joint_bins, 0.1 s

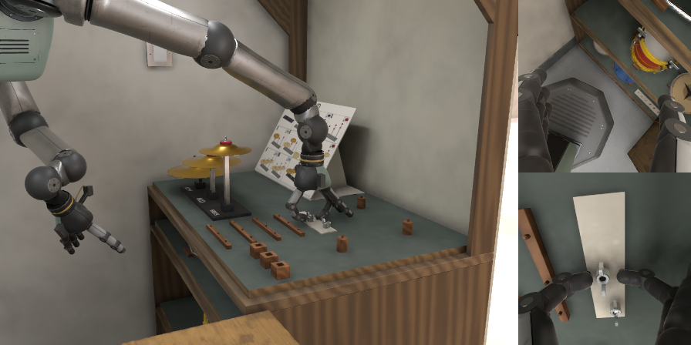R joints 72 26 -121 27 -56 24 124, 629 -434 825, -1 -1 -100, 94 -35 0, 25, tips 0 -22 128, 23 102 130, 0 21 131, -23 102 130. L joints 16 -4 -95 82 -69 -107 -84, 208 -81 772, 53 15 -83, 37 -93 6, 126, tips 0 76 145, 23 -74 147, 0 -74 147, -23 -74 147. Torso joints 863. Base. Camera -301 -1240 1254, 66 71 -24, 73 -68 -1

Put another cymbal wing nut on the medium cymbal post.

128 128 128 128 128 128 128 46 128 130 129 128 128 128 128 126 128 128 128 128 128 128 128 128 128 128 128 255 128 128 128 128 128 128 128 128 128 128 128 128 128 128 128 128
